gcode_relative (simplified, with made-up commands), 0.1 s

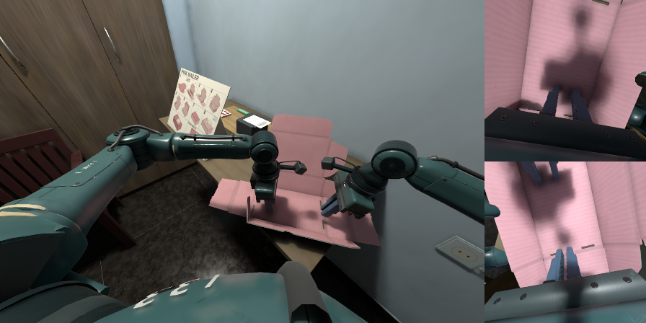R 418 -133 39, 0 27 -96, 100 0 0, 7. L 414 21 16, 0 -18 -98, -100 -2 0, 24. Base. Camera 109 23 439, 73 21 -65, 28 -96 0

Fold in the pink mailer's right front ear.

T1 G91 G1 X-1.4 Y-21.9 Z-0.5 A-0.3 B0.2 C-1.0 S8.6
